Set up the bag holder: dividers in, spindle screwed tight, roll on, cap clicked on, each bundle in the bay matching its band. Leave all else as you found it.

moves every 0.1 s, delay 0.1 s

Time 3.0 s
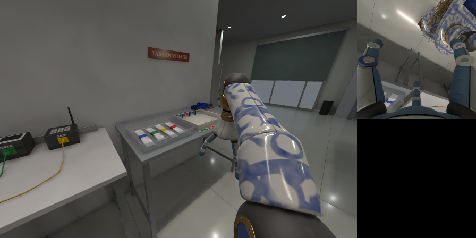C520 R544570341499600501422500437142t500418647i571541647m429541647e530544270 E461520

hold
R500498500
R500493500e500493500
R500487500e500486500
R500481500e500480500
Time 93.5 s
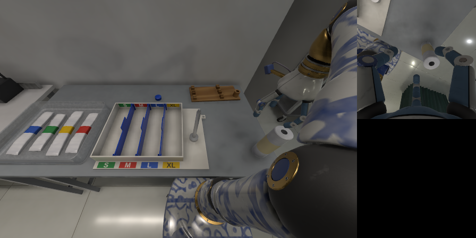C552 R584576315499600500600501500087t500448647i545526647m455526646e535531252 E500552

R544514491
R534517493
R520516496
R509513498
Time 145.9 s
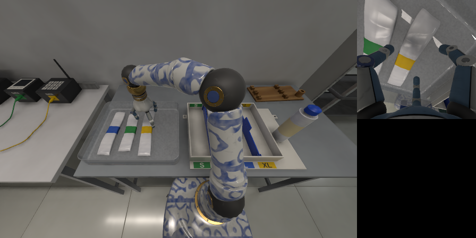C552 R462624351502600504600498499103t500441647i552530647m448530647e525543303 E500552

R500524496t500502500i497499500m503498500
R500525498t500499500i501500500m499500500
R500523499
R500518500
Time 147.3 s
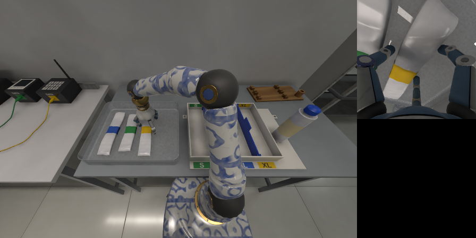C552 R461638350502600503600498500099t500442646i550528647m451529646e524546308 E500552

R500499500t500506500m508495500
Rt500505500i495497500m507496500
Rt500505500i495498500m505497500
Rt500506500i494496500m506496500
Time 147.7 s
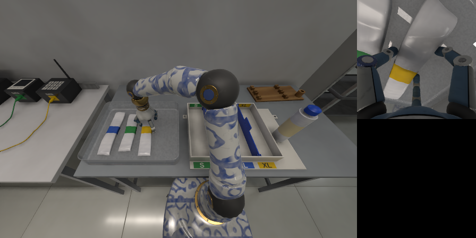C552 R461637350502600504600498500082t500449646i543525647m459523646e524545307 E500552

Rt500507499i493496499m506497499
R501499500t500507499i494495499m506497499
R501494500t500507499i494496499m505496499
R500486500t500507499i495495499m505496499
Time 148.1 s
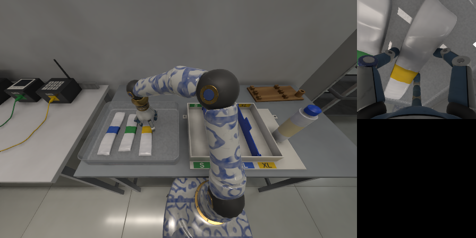C552 R462637350502600504600498500076t500452646i539524647m463523646e524545307 E500552

R500475500t500507500
R500467500
R500467500t500507500i495496500
R500474500
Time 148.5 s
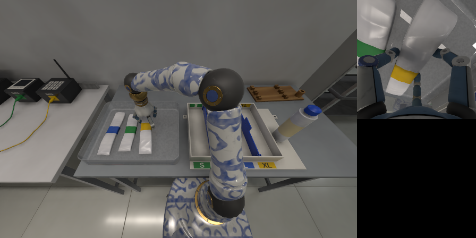C552 R462626350502600504600498500074t500452647i538524646m464523646e525543303 E500552

R500484500
R500492500t500508499m505495499
R500496500i496495499
hold
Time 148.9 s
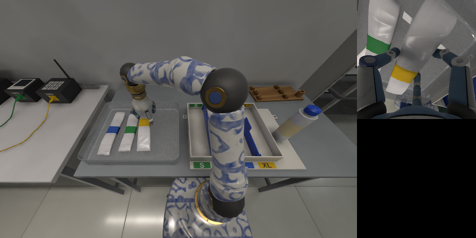C552 R462620350502600504600498500074t500453647i537524647m464523646e525542302 E500552

hold
R500499500i496495499
Re502502504
hold
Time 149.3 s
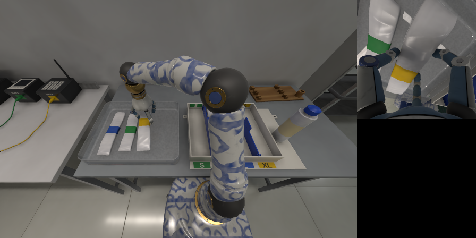C552 R462620350502600504600498500073t500453647i537524646m464523646e525542302 E500552

hold
hold
R500494500
R501486500499500500500
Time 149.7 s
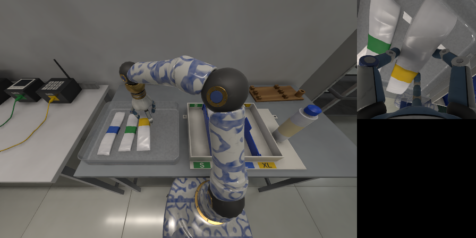C552 R462620350502600504600498500073t500453647i537524646m464523646e526542302 E500552

R506474500
R514465501
R528466501
R541473501501500501500
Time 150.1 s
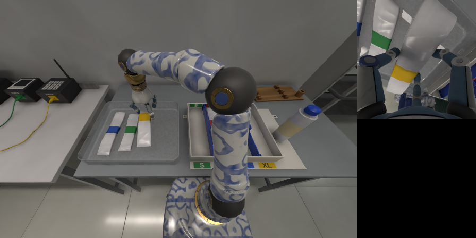C552 R468607350502600504600498500073t500453647i537524646m464523646e529539297 E500552

R550483501
R554490501501501500500
R554496501
R555498501501500499500
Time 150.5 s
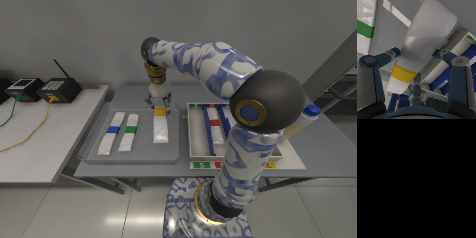C552 R489602351501600506600499500073t500453647i537524646m464523646e536533281 E500552

R555498501501500499500
R555498501501501500500
R555499501501501500500
R554499501
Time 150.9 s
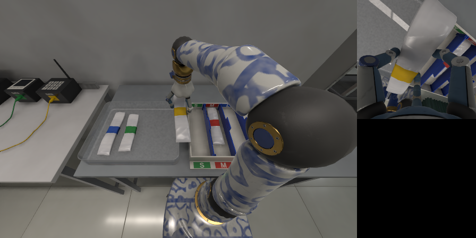C552 R512601351500600508600500499073t500453647i537524646m464523646e536531269 E500552

R554498501501500499500
R555498502502500499500
R555498501
R554498501501501500500
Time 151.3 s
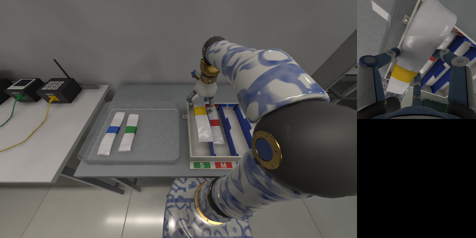C552 R535600352500599510600500499073t500453647i537524646m464523646e536531265 E500552

R554499501501501500500
R554499501502500499500
R554498501502500499500
R555498502
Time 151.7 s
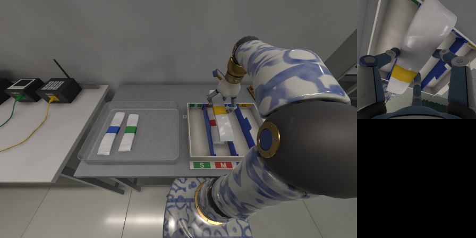C552 R558600352500599513600500499073t500453647i537524646m464523646e538531266 E500552

R555499502501501500500
R554499501502501500500
R554498501
R554498501502500499500
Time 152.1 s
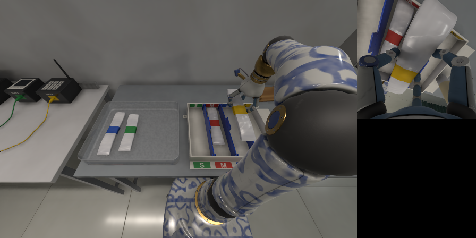C552 R581599353500599515600501498073t500453647i537524646m464523646e544531271 E500552

R554501502
R552504501502500500500
R544512501
R533519501501501499500e519505509
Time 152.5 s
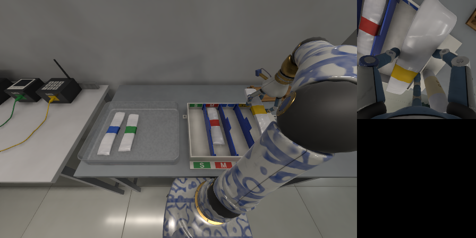C552 R602601353499599517600501498073t500453647i537524646m464523646e553533278 E500552

R518518501
R506514500
R500508500
R499504499
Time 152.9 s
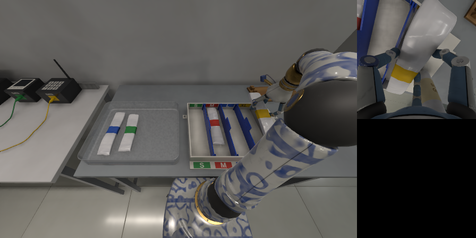C552 R607608353500599517600500497073t500453647i537524646m464523646e557534279 E500552

R500502499
hold
hold
R500505500
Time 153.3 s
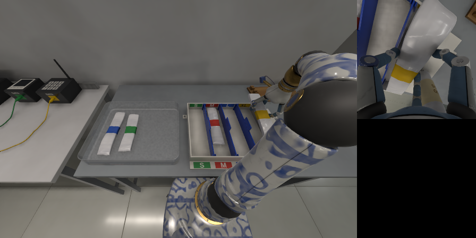C552 R607608353500599517600500497073t500453647i537524646m464523646e557534279 E500552

R500513500
R500523500
R500530500
R500529500
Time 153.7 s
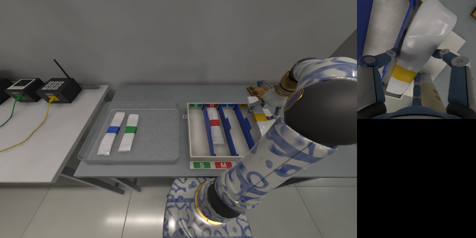C552 R607615353501599517600500497073t500453647i537524646m464523646e557535280 E500552

R500523500
R500517500
R501513500
R501509500
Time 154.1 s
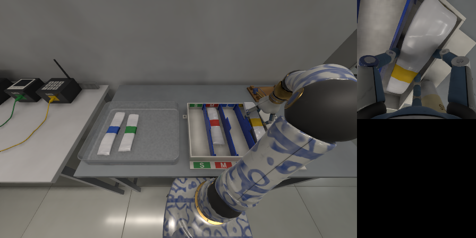C552 R607625353500599517600500497073t500453647i537524646m464523646e560536282 E500552

R500505500
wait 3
Rt500507500m504496500
Rt500503500i501498500m499498500
Rt500498500i505500500m494501500
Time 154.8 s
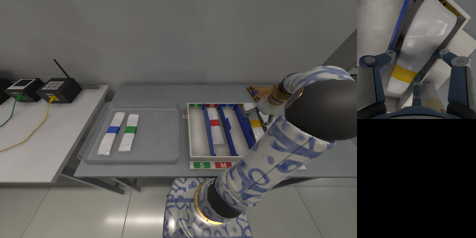C552 R607627353501599517600500497073t500453647i537524646m464523646e560536283 E500552

Rt500497500i506501500m492502500
Ri506501500m493502500
Rm495502500
Ri502501500m498501500
